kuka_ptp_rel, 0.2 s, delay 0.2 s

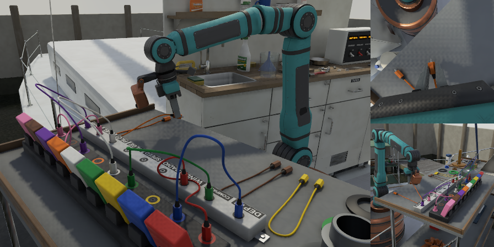R joints 39 3 99 2 91 10, 514 -350 77, -16 18 -97, 75 67 0, 16. Camera 1389 131 436, -83 -42 -37, -46 89 0

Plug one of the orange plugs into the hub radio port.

PTP_REL {A1 -3.54, A2 -1.69, A3 1.10, A4 -2.28, A5 -7.62, A6 2.78}
GRIP(0.3)
